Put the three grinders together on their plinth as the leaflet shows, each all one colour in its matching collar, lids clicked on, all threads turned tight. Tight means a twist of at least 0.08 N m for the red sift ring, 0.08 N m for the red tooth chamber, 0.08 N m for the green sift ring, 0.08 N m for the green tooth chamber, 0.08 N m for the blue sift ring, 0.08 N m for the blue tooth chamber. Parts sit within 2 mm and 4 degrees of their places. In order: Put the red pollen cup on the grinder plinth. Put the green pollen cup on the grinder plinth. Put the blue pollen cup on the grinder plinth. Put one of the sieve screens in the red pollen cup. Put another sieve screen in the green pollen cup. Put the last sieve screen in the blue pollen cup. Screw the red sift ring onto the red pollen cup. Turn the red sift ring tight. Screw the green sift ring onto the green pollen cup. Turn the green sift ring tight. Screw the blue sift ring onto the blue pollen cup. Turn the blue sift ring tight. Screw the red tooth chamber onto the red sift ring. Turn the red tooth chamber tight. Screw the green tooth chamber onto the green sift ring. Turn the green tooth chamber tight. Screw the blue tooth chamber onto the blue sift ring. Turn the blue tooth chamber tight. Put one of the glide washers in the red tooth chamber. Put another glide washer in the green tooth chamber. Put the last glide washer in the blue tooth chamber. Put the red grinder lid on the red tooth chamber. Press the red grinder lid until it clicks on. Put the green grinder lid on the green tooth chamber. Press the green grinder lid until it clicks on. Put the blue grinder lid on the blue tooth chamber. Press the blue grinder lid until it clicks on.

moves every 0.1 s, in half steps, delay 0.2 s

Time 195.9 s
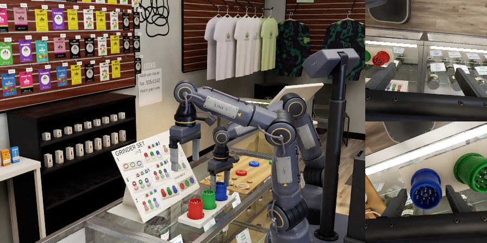C512 R540661663500600500434500424071e612571662 L502599562500600500444500417110e575568559

R503498499500382500500
R504500502500382500500
R504500502500382500500
R504500502500382500500
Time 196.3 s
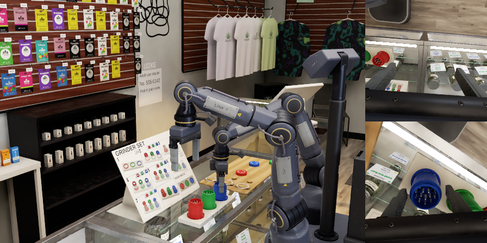C512 R540661663500600500514500401071e612571670 L502599562500600500444500417110e575568559

R503498499500382500500
R503498499500380500500e496504527
R502498501500380500500
R504500502500382500500
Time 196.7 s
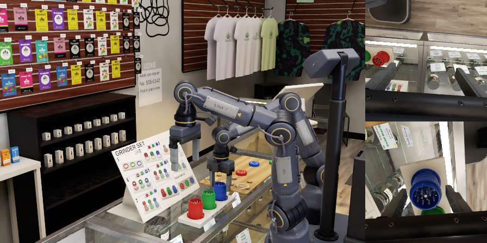C512 R540661663500600500583500444071e611572678 L502599562500600500444500417110e575568559

R504500502500382500500
R504498500500382500500
R503498499500380500500
R502500501500380500500
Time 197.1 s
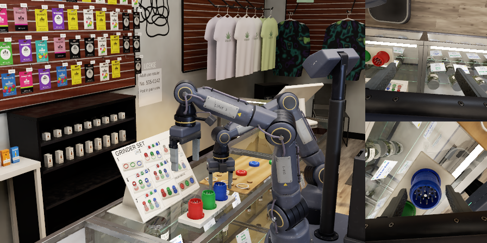C512 R540661663500600500597500525071e610573684 L502599562500600500444500417110e575568559

R504500502500380500500
R504498502500380500500e497510525
R503498499500386500500
R503500499500404500500
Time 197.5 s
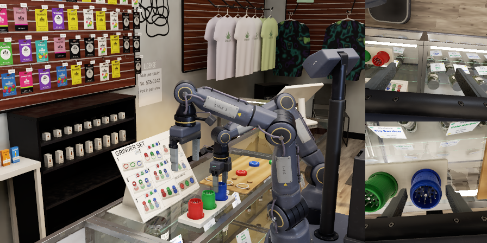C512 R540661663500600501544499590071e608576690 L502599562500600500444500417110e575568559

R502500501498426499500
R504498502498458499500
hold
hold
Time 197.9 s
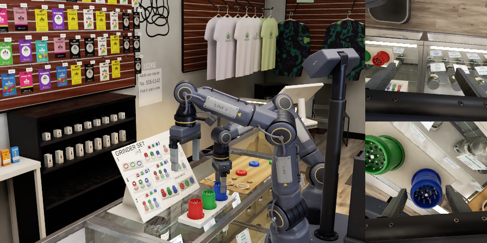C512 R540661663500600500476500597071e607578695 L502599562500600500444500417110e575568559

hold
R502500501499500502460
R502500501499500502460
R504498500500500500460
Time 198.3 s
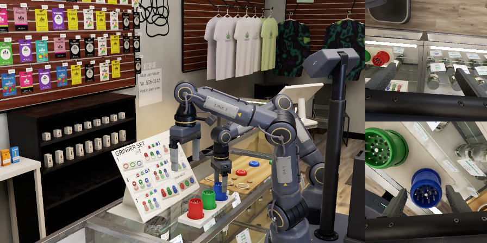C512 R540661663500600500470500595071e607578695 L502599562500600500444500417110e575568559

R504498500
R502498501500500500460
R502498501500500500490
R502500501500502500490
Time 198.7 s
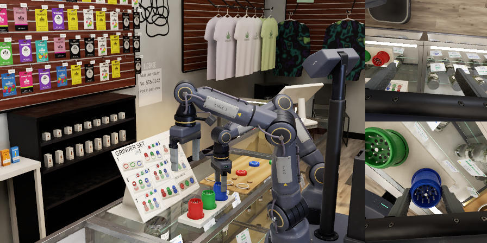C512 R540661663500600500470500595055e607578695 L502599562500600500444500417110e575568559

R502502501502502501490
R502504501501504503500
R502506501499526502500
R503506499500554500500
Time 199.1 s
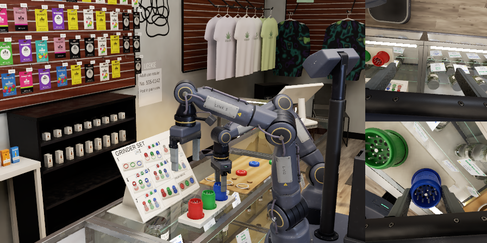C512 R540661663500600500471500596055e607578695 L502599562500600500444500417110e575568559

R503506499500584500500
R503506499500604500500
R503506499500616500500
R503506499500622500500
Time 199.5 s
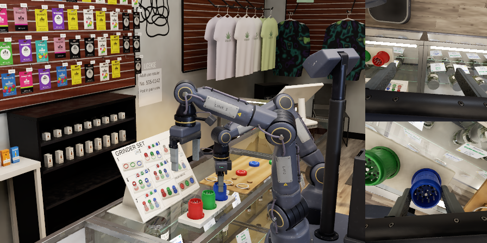C512 R540661663500600500513500599055e608577693 L502599562500600500444500417110e575568559

R502506501500622500500e505488462
R502506501500620500500
R504506502500622500500
R504506502500620500500
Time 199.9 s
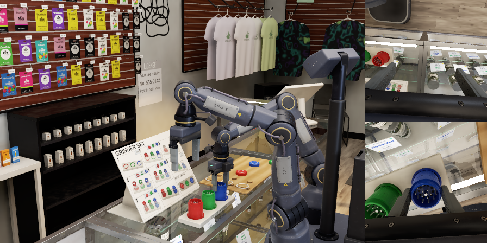C512 R540661662500600500576500565055e609575687 L502599562500600500444500417110e575568559

R504506502500618500500
R504506502501620498500
R504506502501620498500
R505506503500620500500
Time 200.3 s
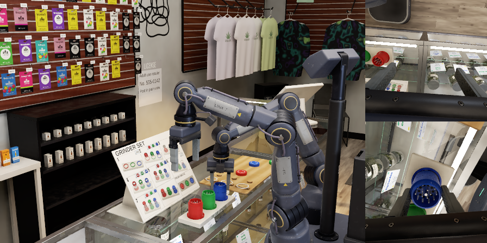C512 R539661662499600500597501474055e610573680 L502599562500600500444500417110e575568559

R505506503500622500500e502494461
R505506503498620499500
R505506503498620499500
R505506503500622500500
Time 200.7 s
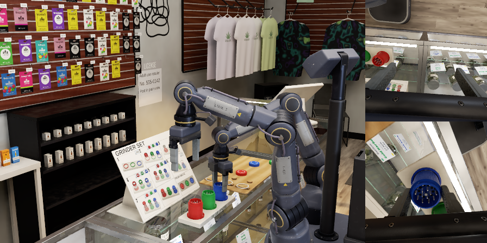C512 R539661663500600500545500411055e611571674 L502599562500600500444500417110e575568559

R506506501501622498500
R506506501498620499500e498502454
R506506501500622500500
R506506501500622500500
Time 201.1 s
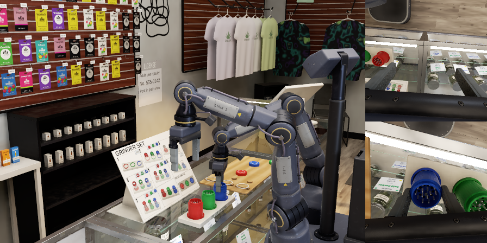C512 R539661663500600500463500407055e611571666 L502599562500600500444500417110e575568559

R506506501500622500500
R506508501500618500500
R507508499500620500500
R507508499500622500500
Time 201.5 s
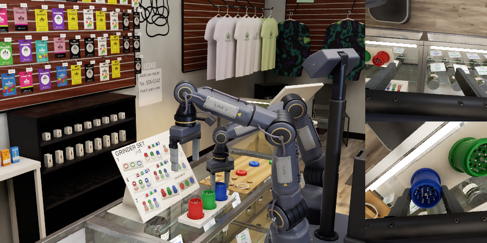C512 R539661663500600500406500466055e611571657 L502599562500600500444500417110e575568559

R507510499500622500500e495516446
R505510498500622500500e493520443
R505512498500620500500e492522445
R505512498500614500500e490522448
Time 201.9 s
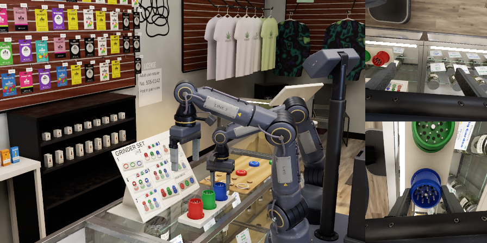C512 R540662663500600500413500549055e611573648 L502599562500600500444500417110e575568559

R504512500500600500500
R504512500500578500500
R504512500500546500500
hold
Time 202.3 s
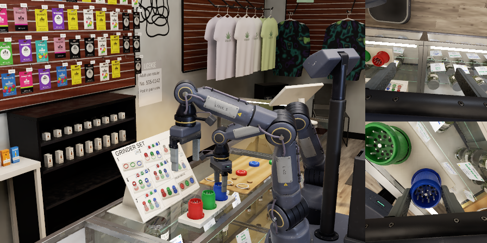C512 R540662663500600500462500593055e610577638 L502599562500600500444500417110e575568559

hold
hold
R503506499500502500513
R503502499
hold
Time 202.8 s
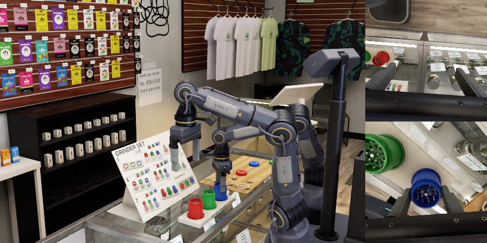C512 R540662663500600500481500598055e610578636 L502599562500600500444500417110e575568559

R504500502
hold
hold
hold
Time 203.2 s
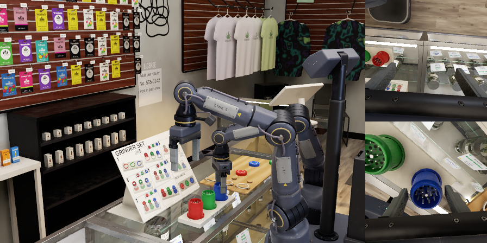C512 R540662663500600500481500598068e610578636 L502599562500600500444500417110e575568559

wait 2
R503488499
R503476499
R504460502
R506454505500494500500
R513464513500476500500
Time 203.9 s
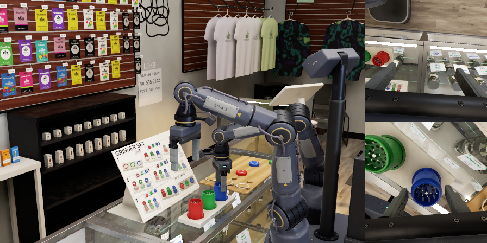C512 R540660663500600500481500598068e610578636 L502599562500600500444500417110e575568559

R523482525500452500500
R538494541500420500500
R548498553500396500500
R551500559500386500500
